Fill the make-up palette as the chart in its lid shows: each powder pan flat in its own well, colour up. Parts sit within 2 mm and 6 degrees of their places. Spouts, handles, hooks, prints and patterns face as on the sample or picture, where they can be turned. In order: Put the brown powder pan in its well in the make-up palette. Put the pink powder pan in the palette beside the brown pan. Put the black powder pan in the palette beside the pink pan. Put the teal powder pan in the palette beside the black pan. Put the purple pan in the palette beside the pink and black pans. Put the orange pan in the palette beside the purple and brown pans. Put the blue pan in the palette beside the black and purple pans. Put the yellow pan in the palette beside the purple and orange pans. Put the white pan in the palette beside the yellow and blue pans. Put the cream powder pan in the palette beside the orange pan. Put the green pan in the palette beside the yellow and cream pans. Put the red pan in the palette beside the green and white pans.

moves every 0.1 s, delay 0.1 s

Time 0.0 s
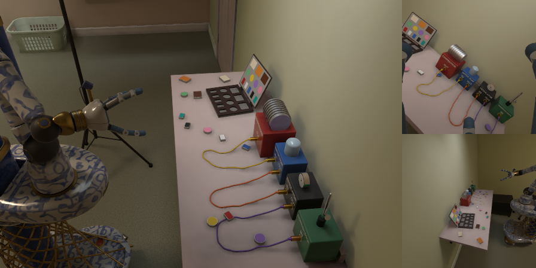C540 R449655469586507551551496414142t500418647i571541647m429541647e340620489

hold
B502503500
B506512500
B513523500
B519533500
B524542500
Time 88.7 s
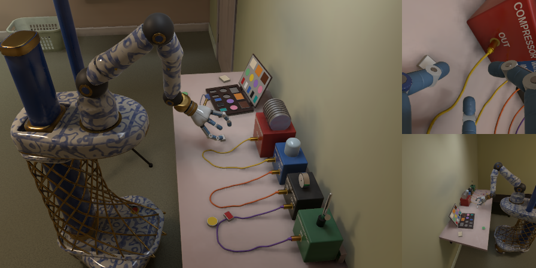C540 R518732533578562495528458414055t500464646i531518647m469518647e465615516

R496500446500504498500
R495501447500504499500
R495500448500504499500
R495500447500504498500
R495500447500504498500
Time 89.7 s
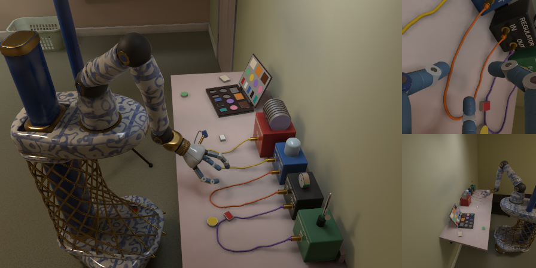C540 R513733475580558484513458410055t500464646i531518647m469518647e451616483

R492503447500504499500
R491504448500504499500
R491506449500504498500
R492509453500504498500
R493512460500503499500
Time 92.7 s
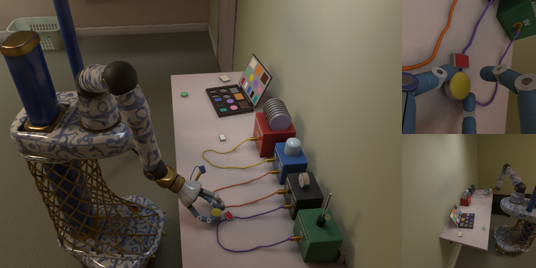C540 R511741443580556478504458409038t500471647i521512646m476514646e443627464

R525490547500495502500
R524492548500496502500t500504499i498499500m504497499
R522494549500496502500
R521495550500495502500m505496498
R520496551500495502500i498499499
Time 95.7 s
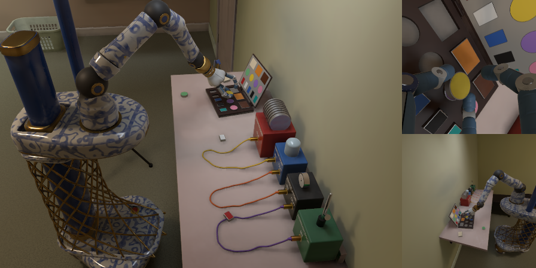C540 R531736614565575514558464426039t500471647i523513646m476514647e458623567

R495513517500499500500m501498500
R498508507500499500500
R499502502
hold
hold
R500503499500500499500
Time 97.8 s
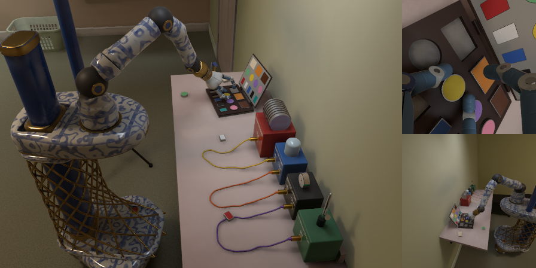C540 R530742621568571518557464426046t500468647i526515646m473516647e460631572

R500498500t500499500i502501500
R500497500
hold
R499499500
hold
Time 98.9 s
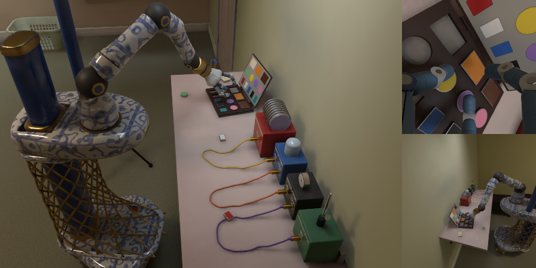C540 R530737617570570512550463422043t500471647i526515646m474515646e457626571

R496494473499518498500t500505499i495497499m505497499
R496496472499519498500t500501500i499499500m501499500
R496498473499518499500t500503499i496498499m504498499
R496499473498518499500t500497501i502501501m498501501
R496499473498519498500t500498501
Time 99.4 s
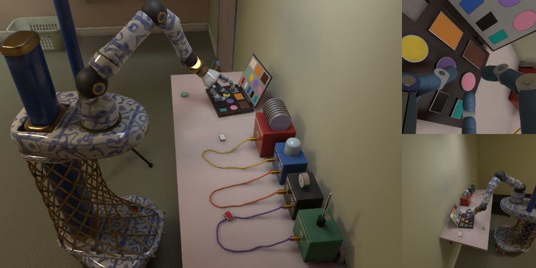C540 R528733602572568488522461411035t500475646i522513646m478513646e455624572

R496500473499519498500
R496500473499518498500
R496500472499518498500
R496500473499518498500
R497501473498518499500
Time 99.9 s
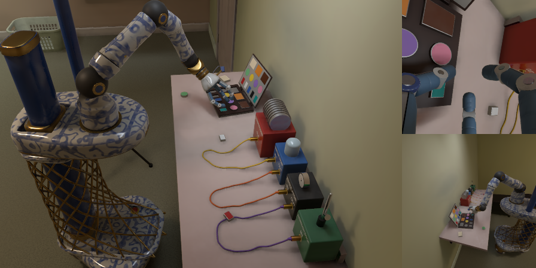C540 R526733586566565462489459410039t500473647i524514646m476514646e456625572

R497501472498519499500
R497500472499518498500
R497501473499518498500
R497501472499518498500
R498501472499518498500
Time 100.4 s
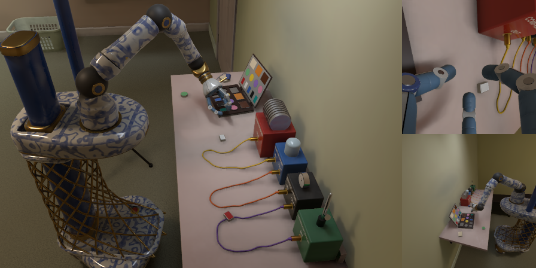C540 R523734570551562440458458420039t500473647i524514646m476514646e460629571

R497502472499518498500
R497503472499518498500
R497504472499518499500
R497506472499518499500
R498509474499516498500
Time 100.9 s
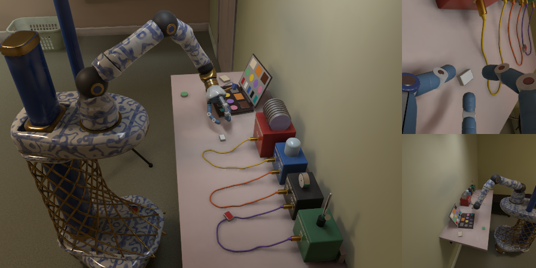C540 R521735555530559425432458440039t500473647i524514646m476514646e465633567

R498512477499514498500
R498514484499510499500
R499515490499507500500
R500510496
hold
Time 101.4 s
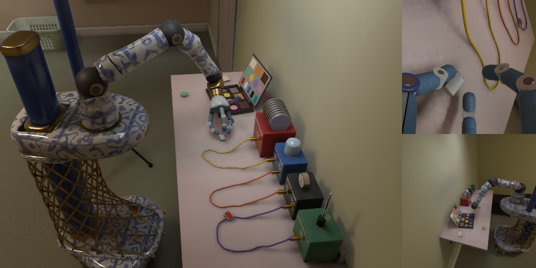C540 R520741544513557419419459458039t500473647i524514646m476514646e470642564

hold
hold
R499503501500499500500
R498506501500498500500
R498507501500498500500
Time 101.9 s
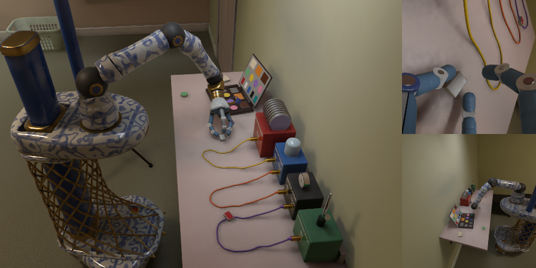C540 R520743544513557419419459458039t500473647i524514646m476514646e471643565

R498507500t500503500i498499500m502499500
R499505500t500503499i497498499m503498499
R500504500t500505498i495497498m505497498
Rt500505500i497498500m503498500
R500501500i498499501m502498501
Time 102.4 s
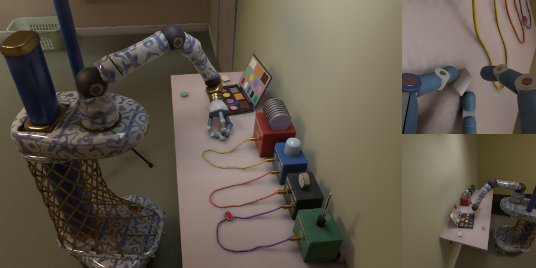C540 R519746544514557419420459456033t500476646i521512646m479512646e471645565

R500501500500499500500t500503501i498499501m502499501
Rt500501500i500500501m500500501
Rt500504498i495497498m504497498
Ri496498498m503498498
Rt500503499m504497498
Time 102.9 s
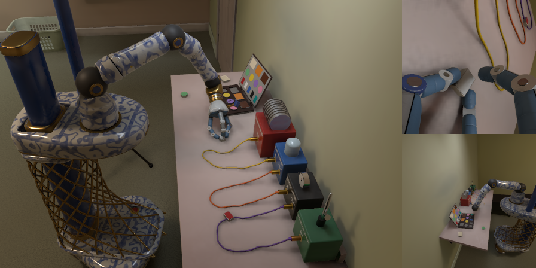C540 R519747544515557419420459456026t500480646i519511646m481511646e471645566

hold
R499498500
R499492503501498500500
R499486507501496501500
R498483515500491502500
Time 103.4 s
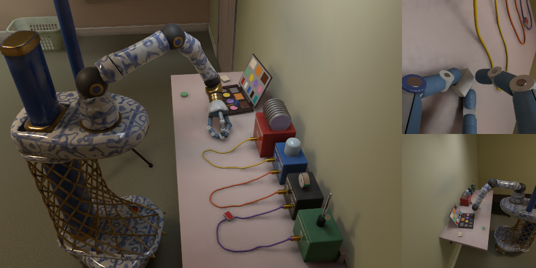C540 R519745545516558420421459455022t500481646i515509645m482511646e470643565

R498485521500487503500
R497488526500485503500
R497490528500483503500
R497492528500482504500
R497494527500483504500
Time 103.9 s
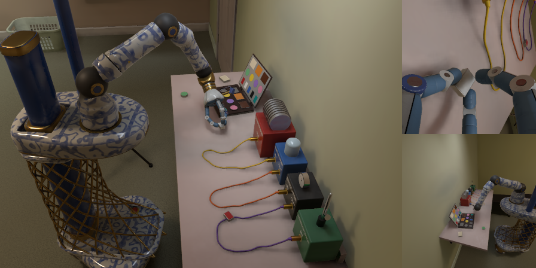C540 R518738557532559426437456437022t500481646i515509645m482511646e464635569

R498495528501483504500
R498496529501482504500
R497497528501482504500
R497497527501483504500e489491506
R498496527501483503500t500503499m501497499
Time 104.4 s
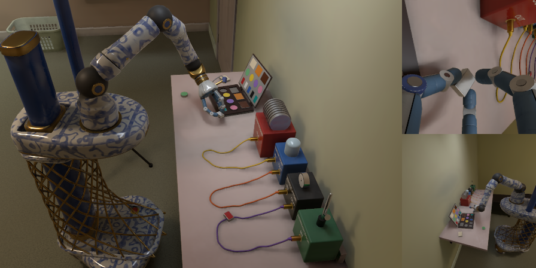C540 R517736572550563441465452419022t500481646i515509645m482511646e459629572

R497497528500483503500
R498497527500483504500
R498497528501482504500
R498497527501482504500
R498497527501483504500i499499500m503497499
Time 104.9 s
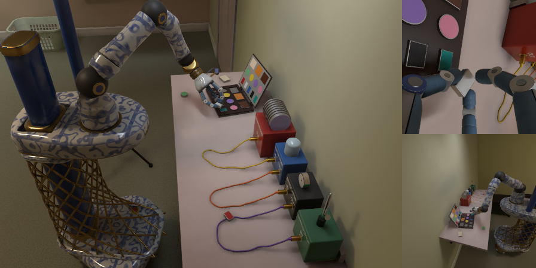C540 R516734588562568460496452412022t500481646i515509645m482511646e454625573

R498498527501483504500
R498498527501482504500
R499498527501482503500t500503499m504496499
R499499527501483503500
R498501527500483504500t500504499i499499500
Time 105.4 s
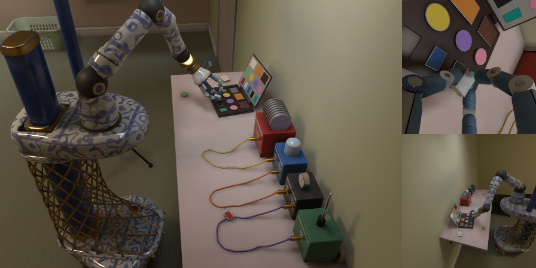C540 R515734604566573482528454416021t500481646i514508645m482511646e452622572

R499503526500483504500m504496498
R499506524501484503500
R499509522501486503500
R499512516501490503500t500503499i501501501m502497499
R499514509501493502500t500502499i502502501m501497499
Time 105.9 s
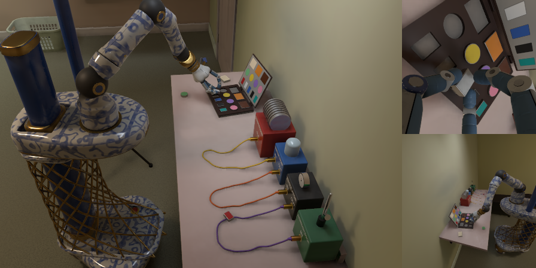C540 R514736618564577502555457428020t500481646i513507645m482511646e454623572

R500509504i503502501m501498499
Rt500501499m501498499
hold
Rt500503499i499499499m504496498
R500501499500500499500t500504499i497498499m505496498
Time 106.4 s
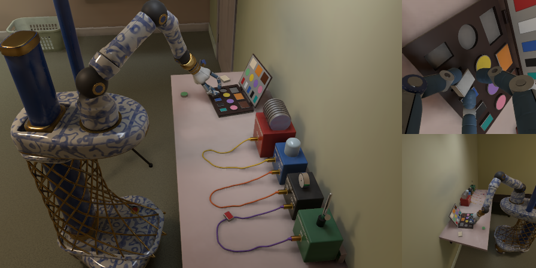C540 R514740621562578507560458432023t500481646i516509646m482511646e455625573

R499505499499502497500
R498507500498503494500
R499505501
R500502500500501498500m502496499
R500501500t500502499i502501500m501496499
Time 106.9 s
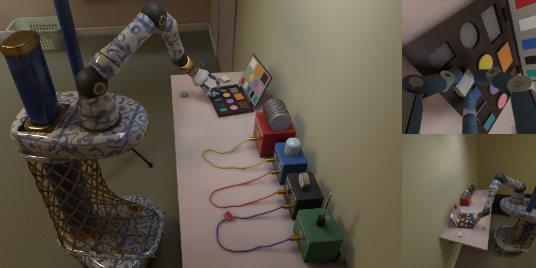C540 R514743621567575504556454431020t500481646i513508645m483511646e454628576

R500500501501500500500i502501501m501497499
R502500501505500500500t500501499i503502501m501498499
R503501498510500500500t500502499i501501500m502497499
R502501497510500498500t500503499i499500500m504496499
R501501498507500497500i498499499m503497498
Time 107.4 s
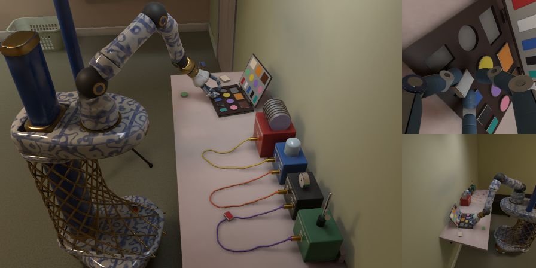C540 R514743621567574509555459427023t500481646i516509645m481511646e455628575

R500500500503500497500t500501500i500499500m501499500
R501500500t500499500i501500500m499500500
Rt500498500i503501501m498501500
Rt500497500i503502501m498501500
Rm498501500
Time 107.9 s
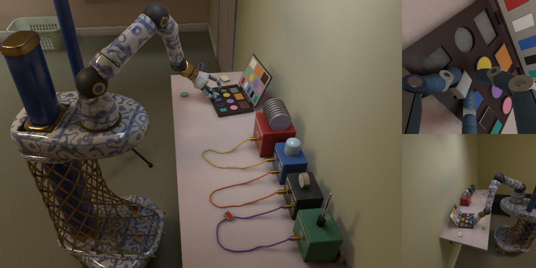C540 R515743621570571513553462425024t500480646i515509645m481512647e456628574

Rt500498500i502502500
Rt500498500i503502500
Rt500497500i504502501m499500500
R499498500t500496500i504502501m498501500
R499497500t500496500
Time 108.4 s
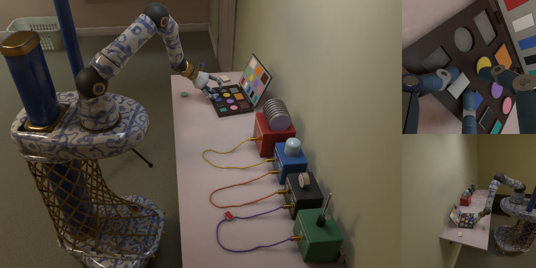C540 R515743621570571513553462425031t500476646i520511646m479513647e456628574

R500497500i502501500
hold
Ri501501500
hold
R500499500t500497500i503502500m497501500
R501493503500499500500t500492500i508505500m492504500
R503487509501498499500t500486500i512507500m488507500
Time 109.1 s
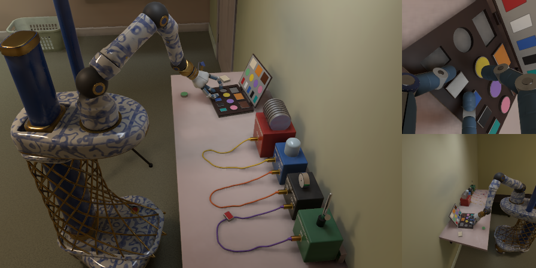C540 R515742621570571513553462425038t500473646i523513646m477514647e456627574

R507485522502496497500t500485500i514508500m486508500
R511488534502494495500
R514493542503492494500
R515496546504491494500
R515498548504491494500
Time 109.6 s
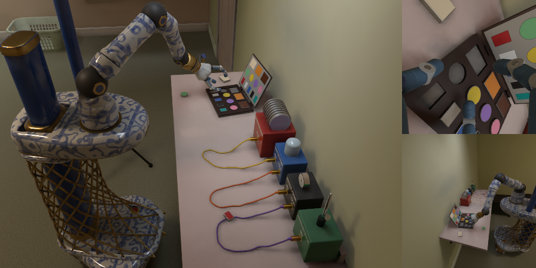C540 R519736635572566522558461428072t500456646i538522646m462522647e455629577

R516500547504491493500
R514504543503491494500
R512508537503493495500
R508512525503495496500
R504514514
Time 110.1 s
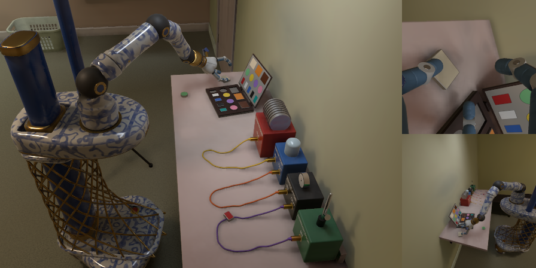C540 R527737659574557536564458435073t500455646i539522646m461522647e455644585

R502509505501498499500
hold
hold
hold
R500503500
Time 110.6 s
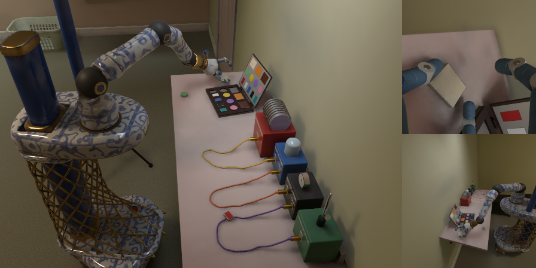C540 R528741663574555539565458436073t500455646i539522646m461522647e456650586

R500506500
R500507500500499500500
R500507500t500503500i498499500m503499500
R500505500i496498500m504498500
R499503500t500504500i494497499m506497499
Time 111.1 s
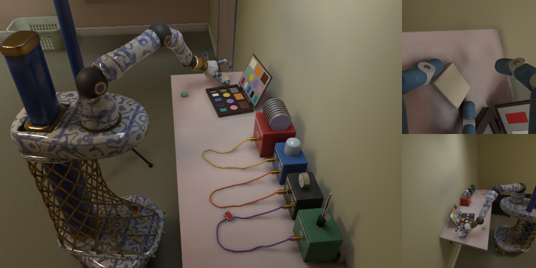C540 R528744663574555540565458437073t500456646i539522646m461522647e456652586

R499502500t500504500i497498500m503498500
R500502500t500501500i500499500m501499500
Rt500504499i496497499m505497499
Rt500504499i494497499m506496499
Ri494497499
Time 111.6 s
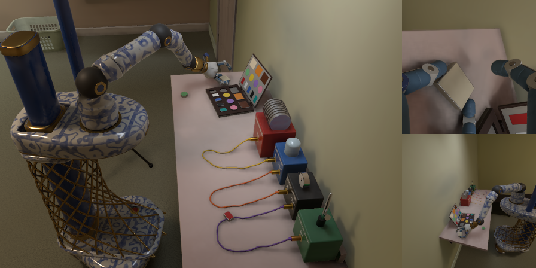C540 R528745663574554540565458437062t500461646i534519646m466520646e456653587

Rt500504500i496498500m505497499
Rm504496499
Rt500505500i498499500
R500499499m504495499
R501493497500501500500t500503499i500500501m503496499
